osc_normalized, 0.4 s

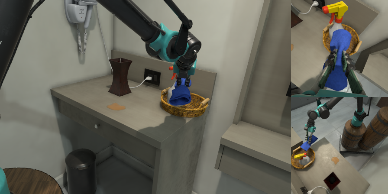R 815 455 178, 24 61 -76, 93 -36 1, 15. Camera 519 -390 462, 14 92 -38, 99 -13 7

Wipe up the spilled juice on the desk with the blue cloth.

[-0.589, 0.002, -0.077, 0.006, 0.002, 0.455, 0.86]
